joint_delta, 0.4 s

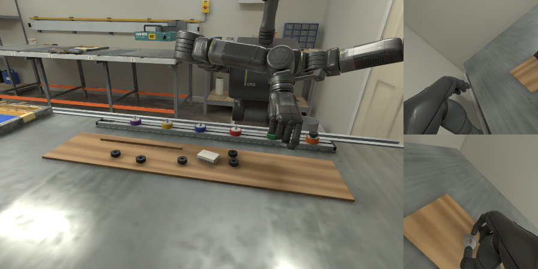R joints 118 9 -99 82 -110 70 -110, 614 60 58, 0 0 -100, 99 17 0, 14, tips 18 26 107, 17 66 108, 6 45 63, -10 42 56, -22 42 51. L joints 137 60 -71 85 87 -105 25, 504 383 333, 0 -1 -100, -100 0 0, 96, tips 15 12 123, 21 -106 124, 4 -106 125, -13 -107 122, -28 -104 102. Torso joints 133. Base. Camera 1186 -51 337, -89 -17 -42, -20 98 2

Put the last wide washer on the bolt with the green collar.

R537569508720486564634486t500506497i501493497m500500500r500500500l501500501 B500500500
